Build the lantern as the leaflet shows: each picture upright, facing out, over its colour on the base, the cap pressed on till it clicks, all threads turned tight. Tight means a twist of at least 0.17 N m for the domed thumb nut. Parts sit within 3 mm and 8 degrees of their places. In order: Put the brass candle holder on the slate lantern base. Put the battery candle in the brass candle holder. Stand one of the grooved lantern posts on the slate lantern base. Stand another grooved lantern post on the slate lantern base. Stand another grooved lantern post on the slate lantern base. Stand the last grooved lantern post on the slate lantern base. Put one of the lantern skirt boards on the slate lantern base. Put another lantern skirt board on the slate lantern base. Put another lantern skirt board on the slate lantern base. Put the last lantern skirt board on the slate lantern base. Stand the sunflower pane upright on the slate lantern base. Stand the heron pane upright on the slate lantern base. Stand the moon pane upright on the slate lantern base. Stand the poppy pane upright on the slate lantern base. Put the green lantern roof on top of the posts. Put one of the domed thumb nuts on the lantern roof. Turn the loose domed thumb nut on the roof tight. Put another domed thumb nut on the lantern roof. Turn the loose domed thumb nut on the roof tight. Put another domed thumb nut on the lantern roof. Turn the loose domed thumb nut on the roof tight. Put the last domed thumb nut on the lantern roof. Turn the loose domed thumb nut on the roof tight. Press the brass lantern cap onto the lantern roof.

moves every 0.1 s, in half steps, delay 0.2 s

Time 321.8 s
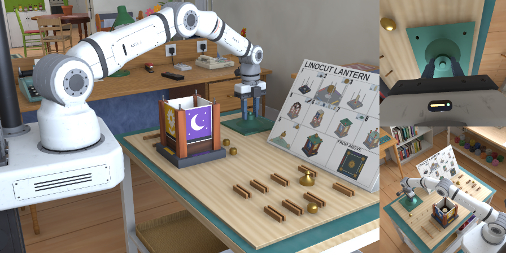C519 R551629632500600499587500549039e492531572

R476392471
R460386453
R445392436
R436400426
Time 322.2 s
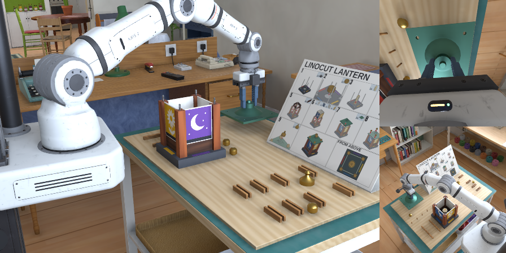C519 R549614630500600500587500549039e489518569

R431404422
R430410418
R427416414499502502500
R424422411
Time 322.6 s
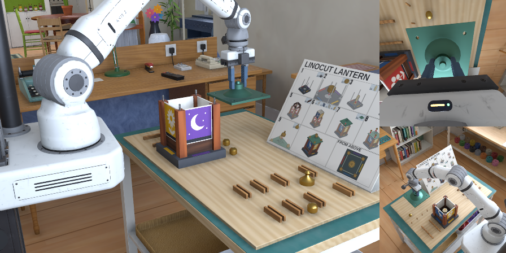C519 R537594615501600500587499549039e478492557

R421428410
R418434406
R417442402
R415452401
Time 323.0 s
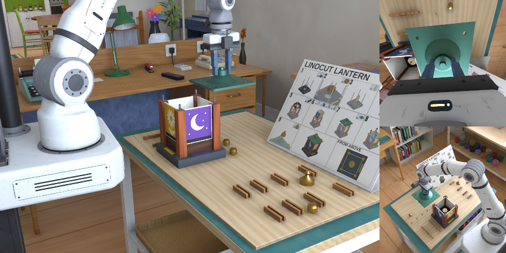C519 R521578598500600500588500548039e463473541

R415466403500502500500
R425502415
R442538431
R469554461
